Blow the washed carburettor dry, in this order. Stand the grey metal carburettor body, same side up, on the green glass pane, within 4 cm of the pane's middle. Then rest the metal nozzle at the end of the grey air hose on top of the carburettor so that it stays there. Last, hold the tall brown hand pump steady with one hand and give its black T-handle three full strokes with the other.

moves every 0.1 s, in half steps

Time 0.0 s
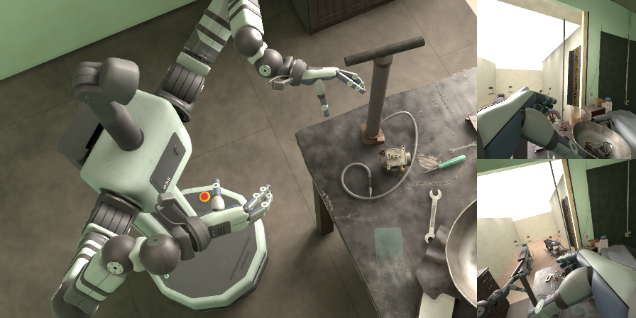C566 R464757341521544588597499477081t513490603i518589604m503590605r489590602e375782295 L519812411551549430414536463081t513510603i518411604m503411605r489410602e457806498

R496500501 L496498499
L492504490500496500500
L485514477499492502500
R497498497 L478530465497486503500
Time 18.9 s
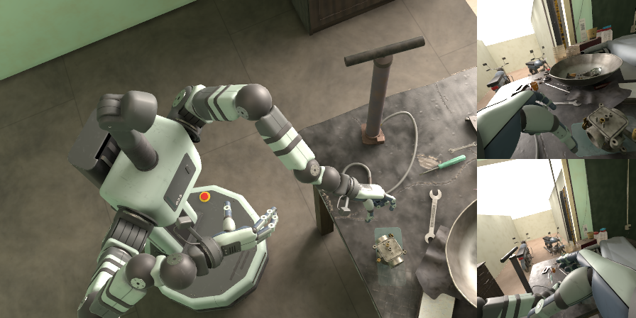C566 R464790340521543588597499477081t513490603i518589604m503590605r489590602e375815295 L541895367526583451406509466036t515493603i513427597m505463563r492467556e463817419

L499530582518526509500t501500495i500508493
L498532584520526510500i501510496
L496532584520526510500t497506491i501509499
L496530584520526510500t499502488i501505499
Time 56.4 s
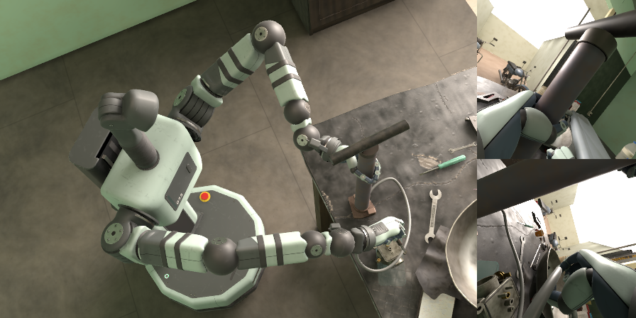C566 R549889348549586487574466558001t514528591i516545592m506538555r492535549e437845329 L533845373536504407407506464000t514468602i518452603m504462601r490458600e472831474

R494496500
hold
hold
hold
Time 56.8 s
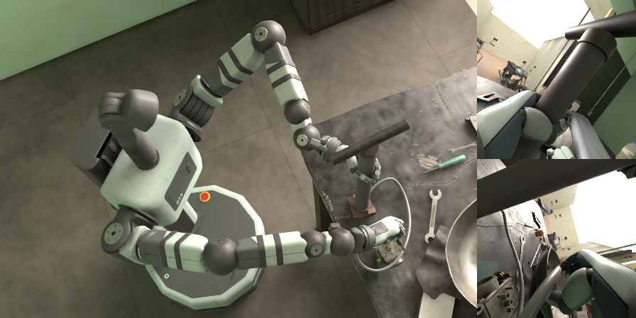C566 R549889348549586487574466558001t514528591i516545592m506538555r492535549e437845329 L533845373536504407407506464000t514468602i518452603m504462601r490458600e472831474

Lt502479491i499510497m500502498
hold
R494494498
R494478498503500497500 Lm501501500
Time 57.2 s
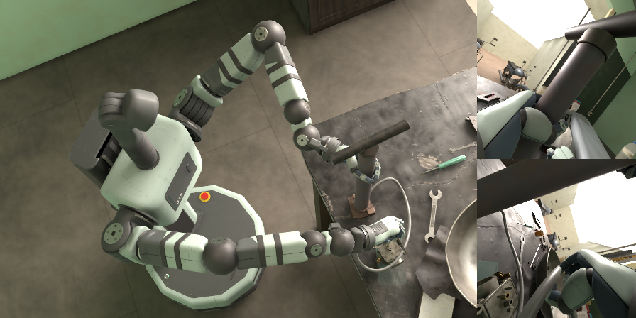C566 R549888348550586487574466558001t514528591i516545592m506538555r492535549e437845329 L533845373536504407407506464000t513467602i518452603m503462600r490458600e472831474

R497456497506502493500
R497430495507506488500
R498410493510506484500
R498398493511506482500
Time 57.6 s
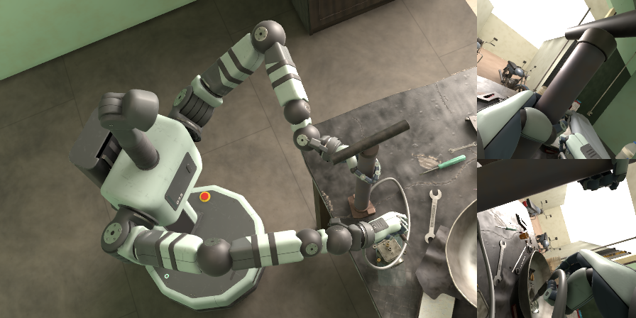C566 R550872348557582490573455552001t514528591i516545592m506538555r492535549e435839328 L533845373536504407407506464000t513467602i518452603m504462601r490458600e472831474

R498396493510508484500
R498398493510508484500
R499396496511508482500
R502404492513508481500
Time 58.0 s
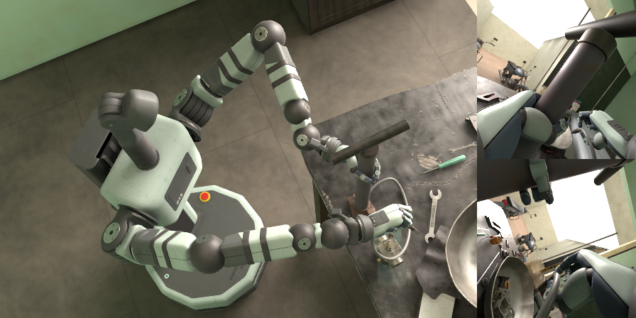C566 R551850347566575493569443544001t514528591i516545592m506538555r492535549e432833328 L533845373536504407407506464000t513467602i518452603m504462601r490458600e472831474

R507412489513510481500
R519440482511516480500
R531470477510522478500
R532496480510522480500
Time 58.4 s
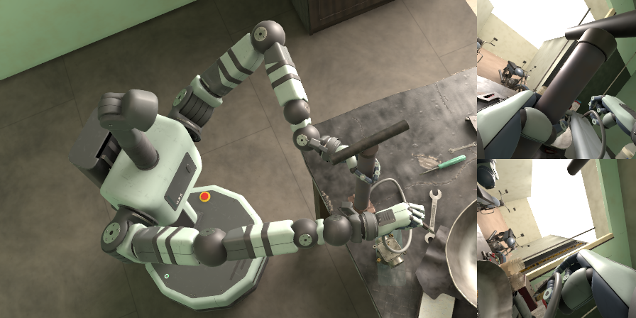C566 R558840343576565490564429530001t514528591i516545592m506538555r492535549e434835333 L533845373536504407407506464000t513467602i518452603m504462601r490458600e472831474

R526504482508518486500
R509504488
R497500495501504496500
hold
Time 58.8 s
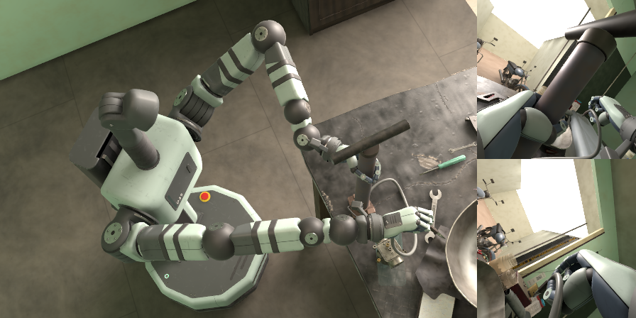C566 R561840341578561487562425524001t514528591i516545592m506538555r492535549e438841337 L533845373536504407407506464000t513468602i518452603m504462601r490458600e472831474

hold
hold
hold
R492520500
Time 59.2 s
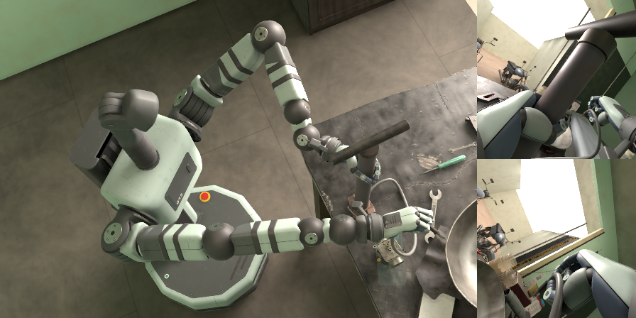C566 R561841341578561487562425524001t514528591i516545592m506538555r492535549e438841338 L533845373536504407407506464000t513468602i518452603m504462601r490458600e472831474

R492544500498498501500
R495566497
R499580498499498502500
R499588498499498504500e510548484
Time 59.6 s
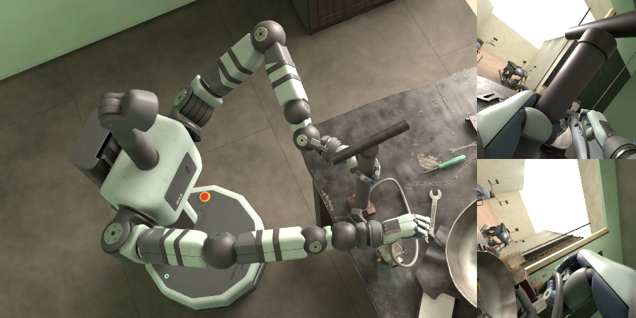C566 R562856341577562487563427526001t514528591i516545592m506538555r492535549e438843333 L533845372536504407407506464000t513468602i518452603m504462601r490458600e472831474

R496588501497496503500
R493588504496496507500
R490586508494494513500
R480574513491490518500
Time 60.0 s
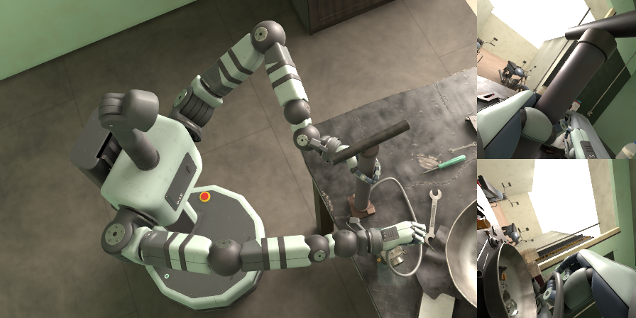C566 R561876343573567488567433531001t514528591i516545592m506538555r492535549e439851330 L533845372536504407407506464000t513468602i518452603m504462601r490458600e472831474

R471566515487488524500
R463546513486488527500
R458530511483488531500
R455518513483488531500
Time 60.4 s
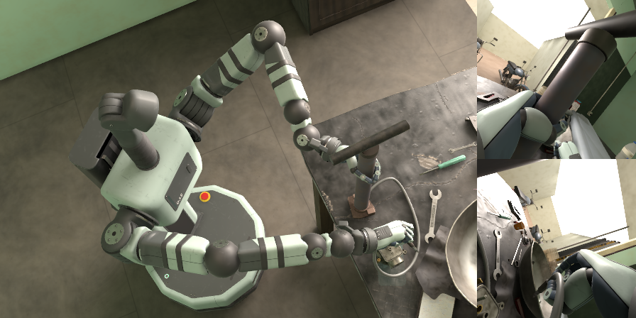C566 R554886345559580485576452544001t514528591i516545592m506538555r492535549e438847329 L533845372536504407407506464000t513468602i518452603m504462601r490458600e472831474

R455514513483488531500
R460512512484488527500
R466510510488490522500
R478506504492494514500
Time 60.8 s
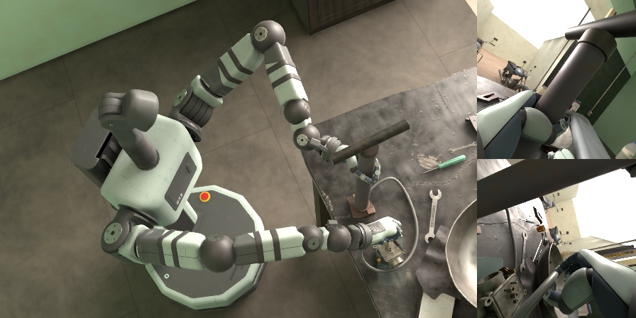C566 R546889348545587481579472554001t514528591i516545592m506538555r492535549e436841330 L533845373536504407407506464000t513468602i518452603m504462601r490458600e472831474

hold
hold
Lt502480492i499511496m500502499
hold
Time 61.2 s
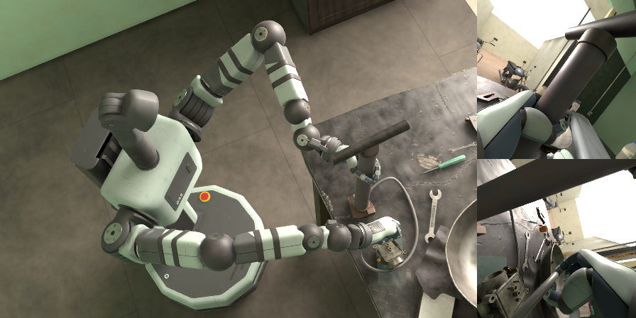C566 R546889347544588480579473555001t514528591i516545592m506538555r492535549e436841331 L533845373536504407407506464000t513468602i518452603m504462601r490458600e472831474

hold
hold
hold
R490508499
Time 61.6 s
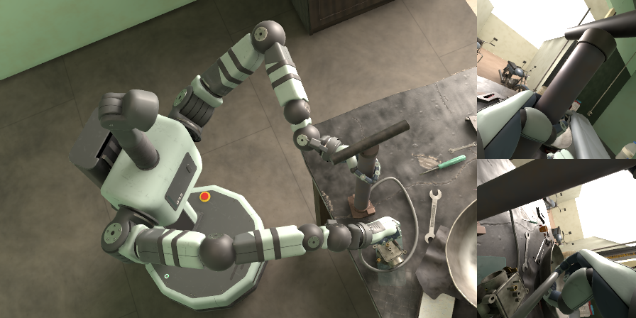C566 R546890347544588480579473555001t514528591i516545592m506538555r492535549e436841331 L533845373536504407407506464000t513468602i517452603m504462601r490458600e472831474

R485518500502502499500
R484522500
R484524504500504500500
R491522512499512502500
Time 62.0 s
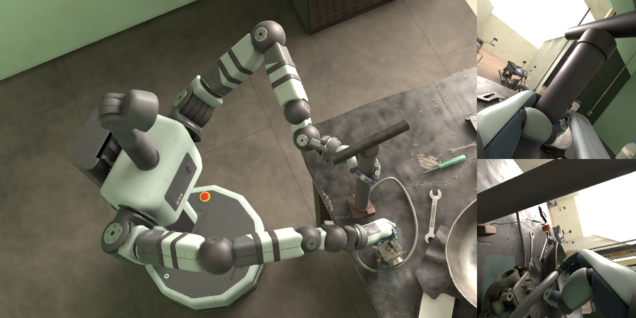C566 R544895348543588479581473552001t514528591i516545592m506538555r492535549e436841329 L533845372536504407407506464000t513468602i517452603m504462601r490458600e472831474

R497518520499518502500
R498516522499518502500
R499516518499518502500
R498514514500514500500
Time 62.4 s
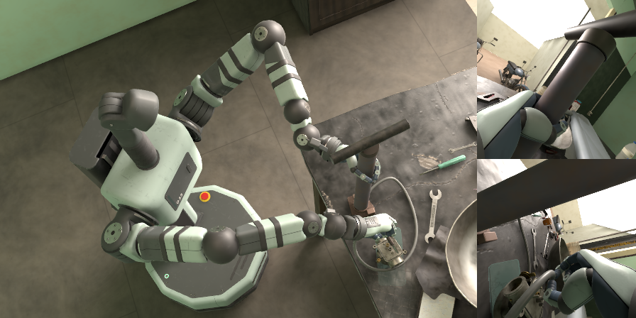C566 R544899352539588473588474541001t514528591i516545592m506538555r492535549e438842335 L533845373536504407407506464000t513468602i517452603m504462601r490458600e472831474

R497512512500510500500
R497506505500506500500
R496500501
hold
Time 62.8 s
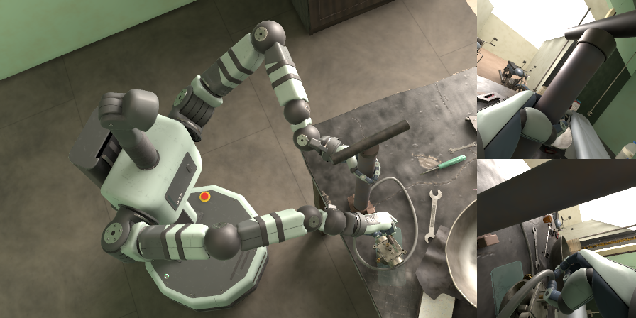C566 R544901354538588472589474538001t514528591i516545592m506538555r492535549e438843338 L533845373536504407407506464000t513468602i517452603m504462601r490458600e472831473

hold
hold
hold
R497498497
hold
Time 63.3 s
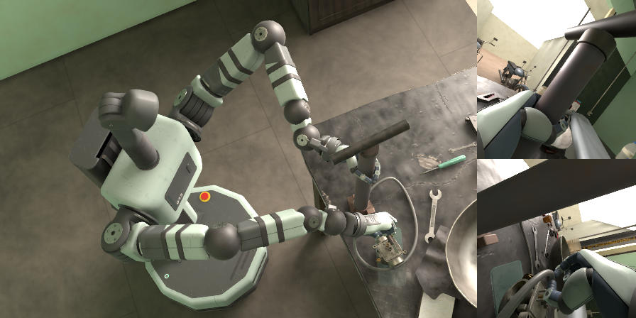C566 R544901353538588472589474538001t514528591i516545592m506538555r492535549e438843338 L533845373536504407407506464000t513468602i517452603m504462601r490458600e472831474

hold
hold
R499506504500504500500
R502514507499508502500
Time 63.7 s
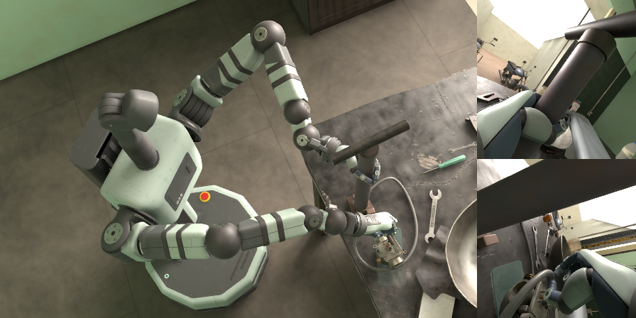C566 R545902354537588471590474536001t514528591i516545592m506538555r492535549e439844339 L533845372536504407407506464000t513468602i517452603m504462601r490458600e472831474

R505518505497508503500
R504516501497506503500
R502514494
R501510490
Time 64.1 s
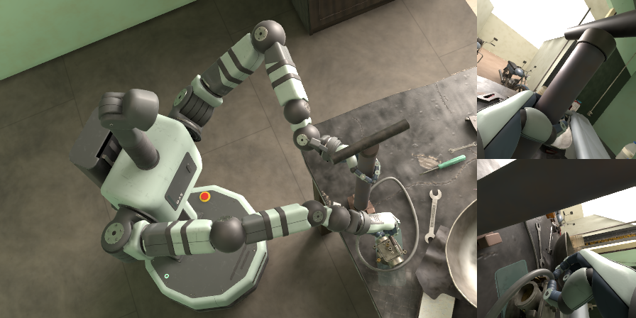C566 R547905354534589469591477533001t514528591i516545592m506538555r492535549e441849344 L533845373536504407407506464000t513468602i517452603m504462601r490458600e472831473

R499506489
R496506493
R495502495500500500500
hold
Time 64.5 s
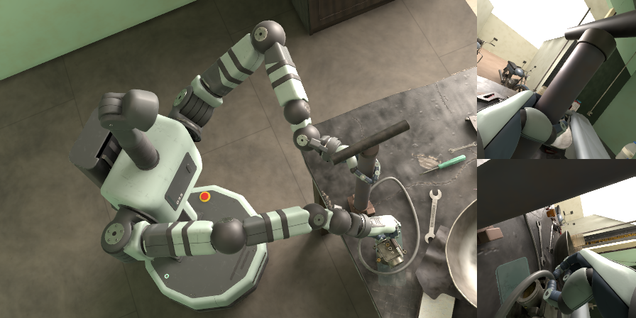C566 R547907353534589469591477533001t514528591i516545592m506538555r492535549e441851343 L533845373536504407407506464000t513468602i517452603m504462601r490458600e472831473

hold
hold
hold
hold
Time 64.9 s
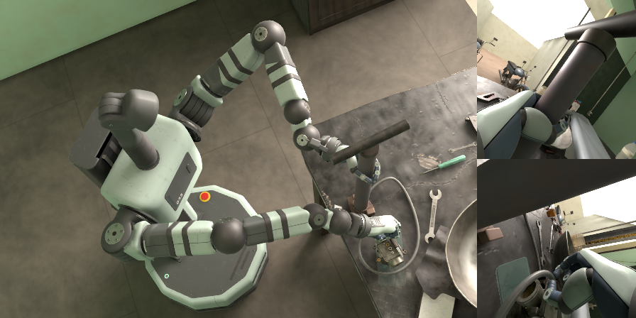C566 R547907353534589469591477533001t514528591i516545592m506538555r492535549e441851344 L533845373536504407407506464000t513468602i517452603m504462601r490458600e472831473

hold
hold
L496494499502500501500
hold
hold
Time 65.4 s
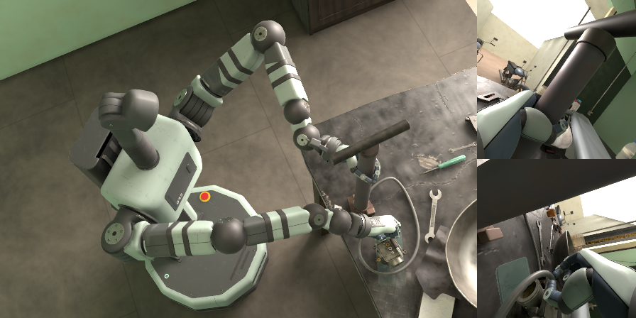C566 R547907353534589469591477533001t514528591i516545592m506538555r492535549e441851344 L533845373536505407407505464000t513468602i517452603m504462601r490458600e472831474

hold
L496494499502500501500
hold
hold
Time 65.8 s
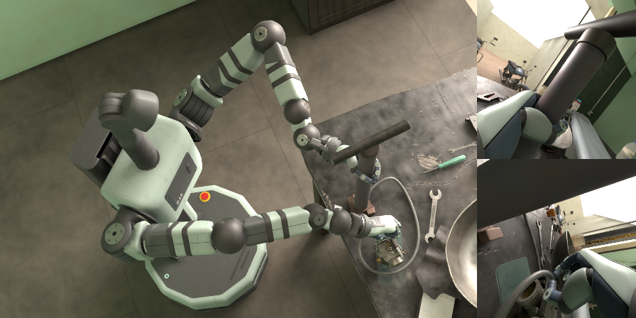C566 R547907353534589469591477533001t514528591i516545592m506538555r492535549e441851344 L533845373536505407407505464000t513468602i517452603m504462601r490458600e472831473

hold
L494498498501500498500t501485494i500507498r500502499
Lt500496499i500502500m500501500r500501500
L496498501502500501500t500501500i500499500m500499500r500499500
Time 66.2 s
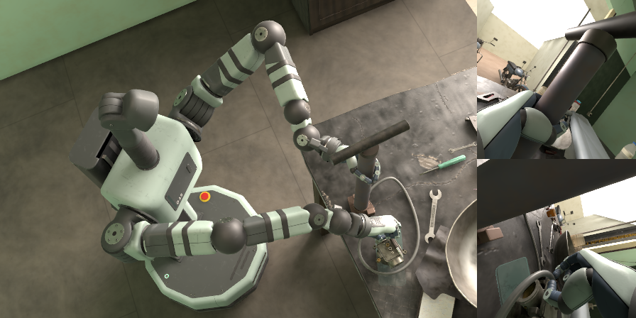C566 R547907353534589469591477533001t514528591i516545592m506538555r492535549e441851344 L533845373536504407407506464000t513470602i517451603m504462601r490458600e472831474

L496498499
Lt500499500m500498500r500498500
Lt501499500i500499500m500498500
Lt501501499i500497500m500496500r500496500
Lt501507500i500490501m500488502r500490501
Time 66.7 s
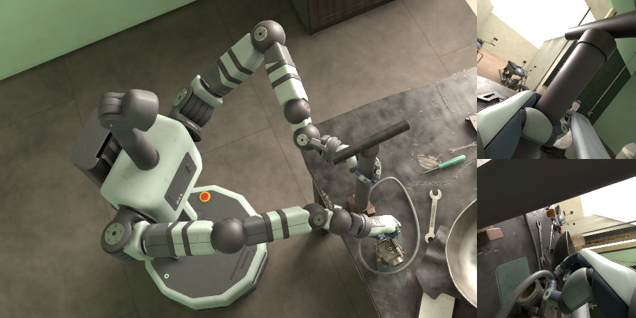C566 R547907353534589469591477533001t514528591i516545592m506538555r492535549e441851344 L533845373536505407407505464005t513472603i517449603m504459601r490455600e472831474

Lt500514501i500483502m500482503r500484502
Lt500513502i500482502m500485503r500486502
Lt499507501i500490501m499487502r500490501
Lt500502501i500499501m499493502r500494500
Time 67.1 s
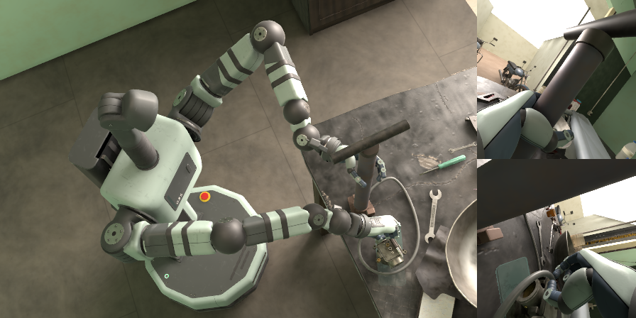C566 R547907353534589469591477533001t514528591i516545592m506538555r492535549e441851344 L533845372536505407407506464036t513484604i517431605m504442604r490440602e472831473

Ri501496498 Lt500501500i500503500m499495501
Rt500503498i500499498m500499502r500499502 Lt500504501i500499500m500494501r500494500
Rt500499499i499505499m499500505r500499504 Lt500507500i500494500m500492500r500492500
Rt500496499i499509499r500499505 Lt500510500i500490500m500489500r500490500
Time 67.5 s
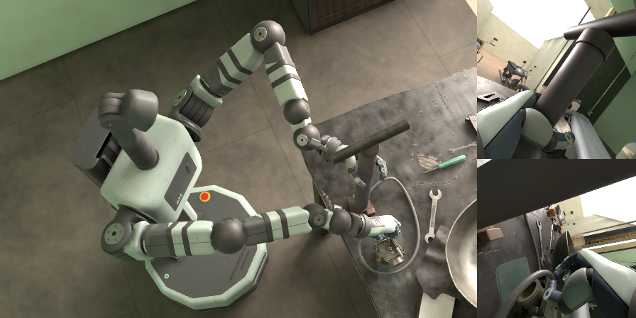C566 R547907353534589469591477533002t514528591i515547592m506537557r492534551e441851344 L533845372536505407407506464043t513487605i517430605m503434605r490433602e472831473

R494498498i499508500r500500505 Lt500512500i500489500m500489500r500489500
Rm500500502r500500503 Lt500512500i500490500m500489500r500489500
hold
Li500498500
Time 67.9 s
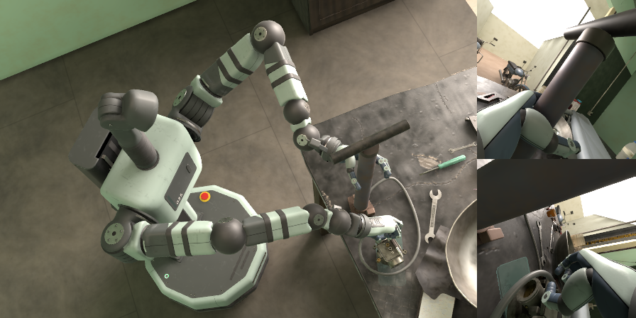C566 R547907353534589469591477533009t514524590i515555592m505537561r492534555e441851343 L533845373536505407407506464069t513501605i517418606m503421605r489420602e472831473

R496496499m500500501 L495498505t500502500m500498500r500498500
R496484499 L487500519498500499500t500503500i500499500m500497500r500497500
R496470501m500500501 L479500538497500497500i500499500
R494458500 L472498557
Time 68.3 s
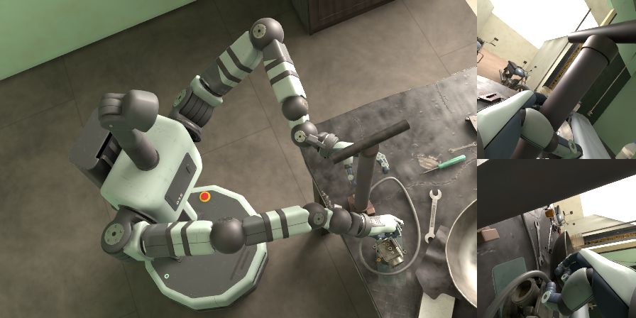C566 R547904352534589469591477533009t514524590i515555592m505537561r492534555e441849344 L532845377536504407407506464074t512504604i517417606m503418605r489417602e470832478

R494456500 L469498568
R494460498 L469498570
R496472499 L470498564
R497486497 L474498549
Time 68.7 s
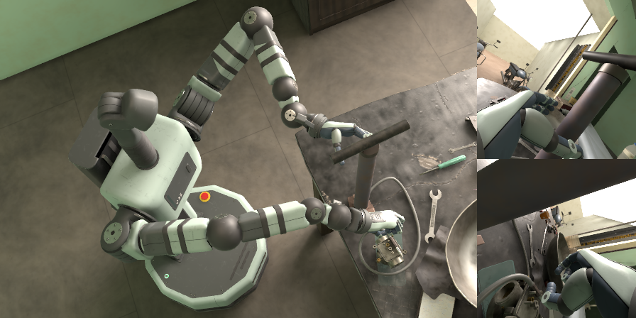C566 R547896353534589469591477533009t514524590i515555592m505537562r492534555e440845344 L526845392537503407407506464075t512505604i517417606m503417605r489416602e463841494

R497496497 L482500535
L490498516
L495498503
hold
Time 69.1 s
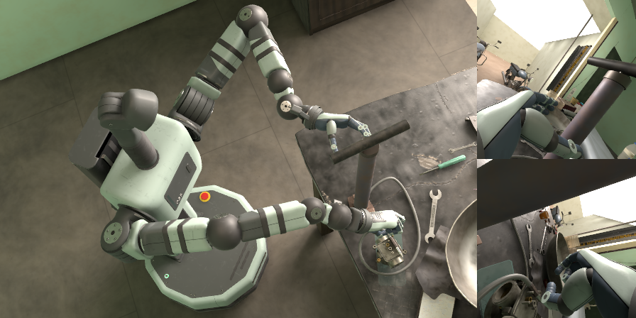C566 R547896353534589469591477533009t514524590i515555592m505537562r492534555e440845344 L524845397536503407407506464075t512505604i517417606m503417605r489416602e460845498

hold
hold
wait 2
R496498501 L498498499
hold
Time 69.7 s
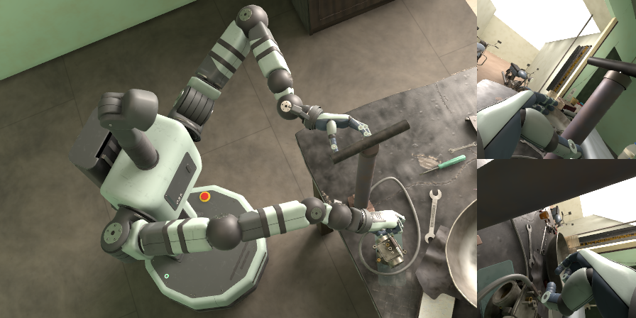C566 R547896353534589469591477533009t514524590i515555592m505537562r492534555e440845345 L524845397536503407407506464075t512505604i517417606m503417605r489416602e460845499

R496498499
hold
hold
R494494498 L496494499
R494484498e501494502 L496484499e502486499
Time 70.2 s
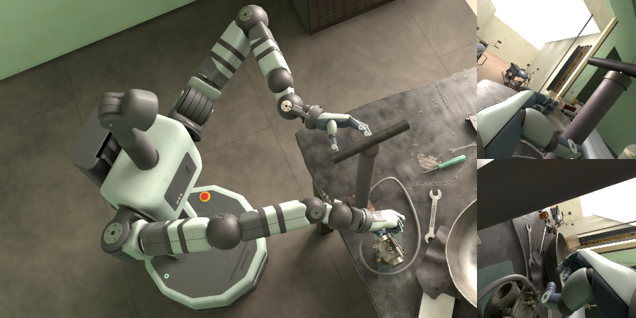C566 R547895353534589469591477533009t514524590i515555592m505537562r492534555e440845345 L524845397536503407407506464075t512505604i517417606m503417605r489416602e460845499

R496470499e503480503 L496468499e502470499
R496456499e503466505 L494456498e502458499
R494448498e501460504 L494448498e501452498
R494446498e501462504 L496446499e501452496
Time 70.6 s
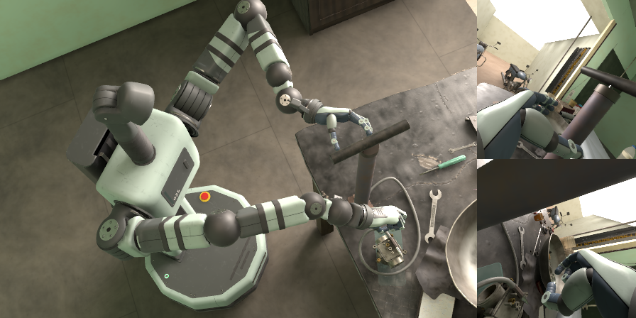C566 R547885353534589469591477533009t514524590i515555592m505537562r492534555e440837345 L524835397536503407407506464075t512505604i517417606m503417605r489416602e460837498

R494452498e503464505 L496450499e501456498
R496458499e503466505 L496458499e502460499
R496456499e503466505 L498456499e502458499
R496456499e503464505 L498456499e502458499
